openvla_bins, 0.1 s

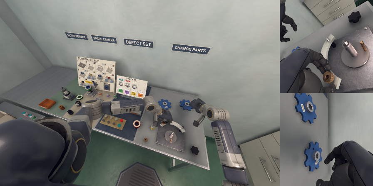R 409 117 687, 49 36 80, -50 -63 59, 24, tips 15 20 124, 16 73 126, 6 44 74, -10 40 66, -21 39 59. L 169 209 660, 2 68 73, -100 2 1, 31, tips 15 -24 124, 24 -70 125, 6 -70 125, -10 -39 63, -21 -39 58. Base. Camera 1574, 0 -68 -73

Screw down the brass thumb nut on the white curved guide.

128 128 128 128 128 128 63 128 128 128 128 128 128 128 128 128 128 128 128 128 128 128 129 129 128 128 107 104 82 128 128 128 128 128 128 128 128 128 128 127 130 128 128 128 128 128 128
